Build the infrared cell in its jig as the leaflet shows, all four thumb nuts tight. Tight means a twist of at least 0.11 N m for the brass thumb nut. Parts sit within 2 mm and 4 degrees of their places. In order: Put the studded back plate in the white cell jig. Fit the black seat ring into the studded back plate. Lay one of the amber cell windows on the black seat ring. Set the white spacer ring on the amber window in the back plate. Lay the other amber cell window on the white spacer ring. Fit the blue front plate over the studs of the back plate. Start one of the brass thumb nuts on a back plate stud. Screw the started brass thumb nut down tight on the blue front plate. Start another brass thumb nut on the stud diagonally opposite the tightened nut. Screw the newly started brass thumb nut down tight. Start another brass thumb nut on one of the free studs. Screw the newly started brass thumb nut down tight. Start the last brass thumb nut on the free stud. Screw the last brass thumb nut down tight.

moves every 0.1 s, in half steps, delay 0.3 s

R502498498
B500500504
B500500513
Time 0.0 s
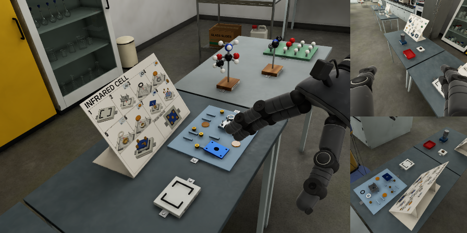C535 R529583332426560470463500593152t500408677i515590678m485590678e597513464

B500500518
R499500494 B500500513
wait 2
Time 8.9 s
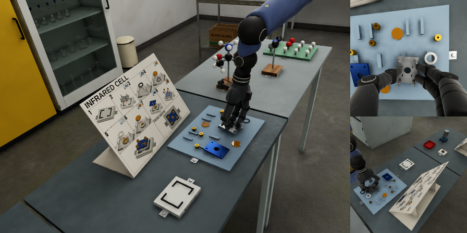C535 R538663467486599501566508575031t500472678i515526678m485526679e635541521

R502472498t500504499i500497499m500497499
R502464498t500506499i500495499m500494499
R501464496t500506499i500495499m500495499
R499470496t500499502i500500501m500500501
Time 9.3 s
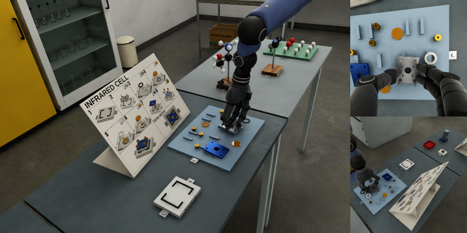C535 R538663467486599501566508575031t500474675i515527677m485527677e636540521

R500480498t500500503i500499502m500499502
Rt500500502i500499502m500499502
R502496498i500497501m500496501
Rt500504499i500497499m500497499
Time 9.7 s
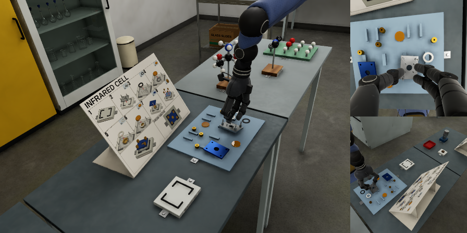C535 R538656467486599501566508574021t500479674i515523676m485522676e637537521

Rt500498500i500500499m500501500
R502498498499500494500t500489500i500509500m500510500
R504498499499500484500t500486500i500512500m500512500
R509500502498500482500
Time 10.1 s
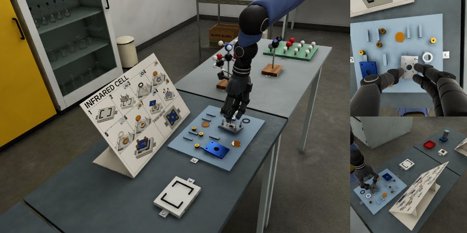C535 R538655467486599501566508574019t500479676i515521678m485521678e637536521

R513500501499498484500t500495500i500505500
R515502503487498499500
R513502503475498518500
R511500506476500521500
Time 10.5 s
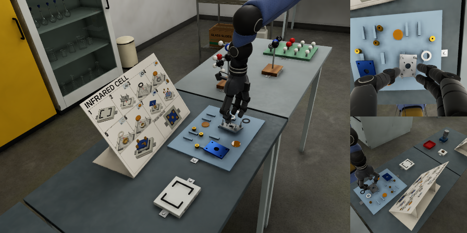C535 R539655468496600500567503574042t500467676i515532678m485531678e633536518

R505496503485500515500
R499498496493500508500
R499498494496500503500
hold
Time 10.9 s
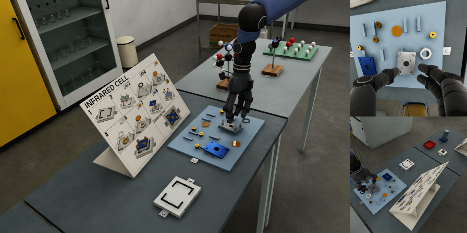C535 R542656468489599487565517574043t500466676i515532678m485532678e645541527

hold
hold
hold
hold
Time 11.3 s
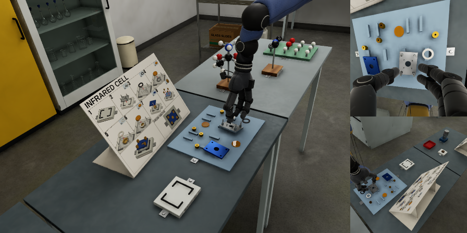C535 R541656468486598484564522573043t500466676i515532678m485532678e648543529

R498500498
R496506499
R492514500500500502500
R489522498
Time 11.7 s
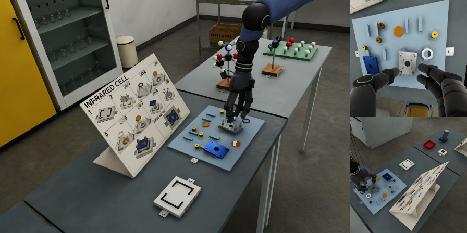C535 R541656468485598484564522573043t500466676i515532678m485532678e648544529

R491526496
R495526495
R497518496
R500508498
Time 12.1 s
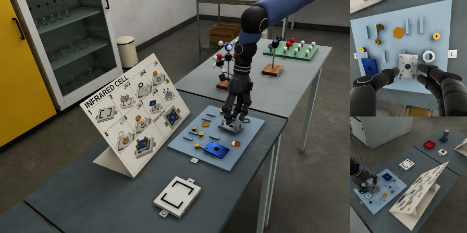C535 R540659468485597483564522573043t500466676i515532678m485532678e647546529

hold
hold
R501498496
hold
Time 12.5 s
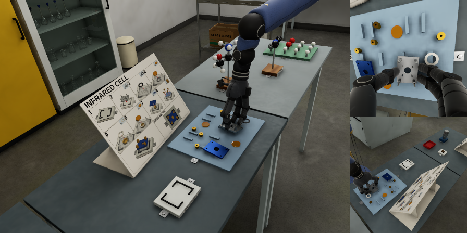C535 R539664468485597484564522573043t500466676i515532678m485532678e645548528

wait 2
Rt500508500i500492500m500492500
Rt500512500i500488500m500488500
Rt500512500i500501500m500497500
Rt500502499i500499499m500499499
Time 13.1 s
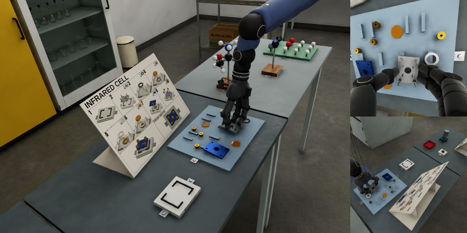C535 R539664468485597484564522573043t500466676i515532678m485532678e645548528

R500500498t500501498i500500499
R502498498t500501498m500498499
R502488498t500502498i500497499e500492498
R502474498t500504498m500497499
